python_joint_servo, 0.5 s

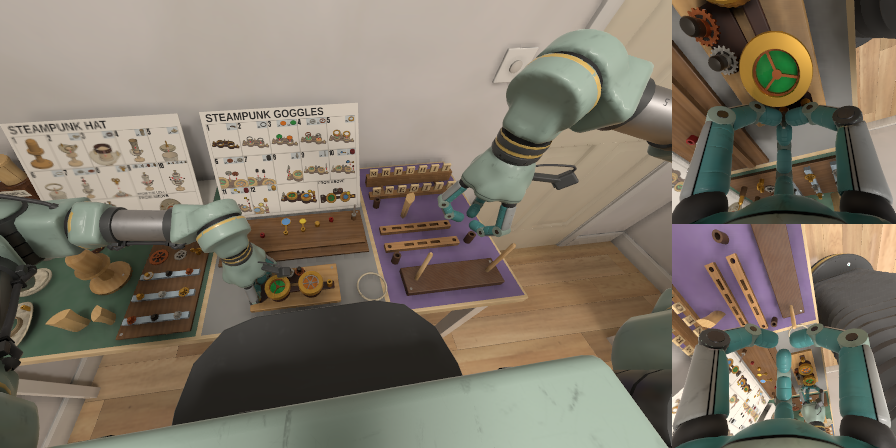R joints 97 65 -78 133 -120 126 74, 344 -290 1035, 0 0 -100, -67 74 0, 16, tips 0 -16 132, 14 8 132, -14 8 133. L joints 80 38 -101 128 -137 98 -111, 365 141 836, 0 0 -100, -99 -12 0, 6, tips 0 11 132, 10 -6 132, -9 -5 132. Torso joints 360. Base. Head -8 52. Camera 100 -11 1387, 61 -9 -79, -14 -99 0
right.servo_j([1.689, 1.134, -1.359, 2.325, -2.090, 2.197, 1.287])
right.gripper.move(0.016)
right.move_thumb(0.000, -0.016, 0.132)
right.move_index(0.014, 0.008, 0.132)
right.move_middle(-0.014, 0.008, 0.133)
left.servo_j([1.392, 0.659, -1.762, 2.227, -2.396, 1.705, -1.932])
left.gripper.move(0.006)
left.move_thumb(0.000, 0.011, 0.132)
left.move_index(0.010, -0.006, 0.132)
left.move_middle(-0.009, -0.005, 0.132)
torso.move(0.360)
base.move(0.000, 0.000, 0.000)
head.move(-0.140, 0.907)

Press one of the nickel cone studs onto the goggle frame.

right.gripper.move(0.015)
left.servo_j([1.387, 0.657, -1.765, 2.223, -2.400, 1.701, -1.931])
left.move_thumb(0.000, 0.012, 0.132)
left.move_index(0.011, -0.006, 0.132)
left.move_middle(-0.011, -0.006, 0.133)
